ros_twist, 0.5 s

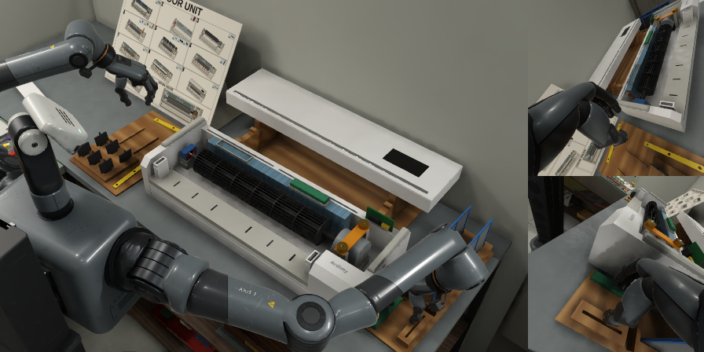R 401 -619 44, -14 -6 -99, 22 97 -9, 48, tips 16 14 124, 26 79 125, 6 79 124, -13 41 66. L 515 210 255, 3 0 -100, -66 75 -2, 35, tips 17 -21 124, 26 -73 125, 6 -73 124, -13 -41 66. Base. Camera -378 -718 1165, 62 37 -69, 51 -86 0

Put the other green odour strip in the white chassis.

right_twist: {linear: {x: -0.076, y: -0.036, z: -0.001}, angular: {x: 0.00, y: 0.00, z: 0.00}}
right_gripper: {position: 0.049}
right_thumb: {thumb_x: 0.000, thumb_y: 0.000, thumb_z: 0.000}
right_index: {index_x: 0.000, index_y: 0.000, index_z: 0.000}
right_middle: {middle_x: 0.000, middle_y: -0.001, middle_z: 0.002}
right_ring: {ring_x: 0.000, ring_y: 0.000, ring_z: 0.000}
left_twist: {linear: {x: 0.000, y: 0.000, z: 0.000}, angular: {x: 0.00, y: 0.00, z: 0.00}}
left_gripper: {position: 0.036}
left_thumb: {thumb_x: 0.000, thumb_y: 0.000, thumb_z: 0.000}
left_index: {index_x: 0.000, index_y: 0.000, index_z: 0.000}
left_middle: {middle_x: 0.000, middle_y: 0.000, middle_z: 0.000}
left_ring: {ring_x: 0.000, ring_y: 0.000, ring_z: 0.000}
cmd_vel: {linear: {x: 0.000, y: 0.000}, angular: {z: 0.000}}
